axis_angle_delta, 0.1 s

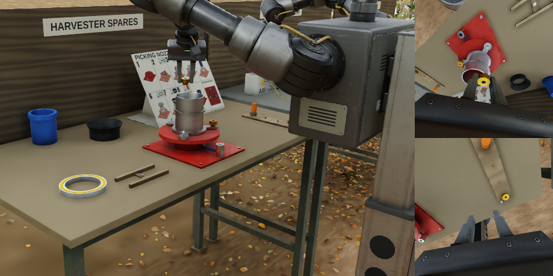R 512 -383 172, -16 4 -99, -27 -96 0, 42. L 548 82 259, 22 -22 -95, 72 70 0, 26. Base. Camera -401 1177 565, 58 -75 -33, -78 -62 3

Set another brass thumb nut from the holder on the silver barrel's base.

right position: 0.0 0.0 0.0
left position: 0.0 0.1 -2.5; gripper: 0.0
base: 0.0 0.0 0.0
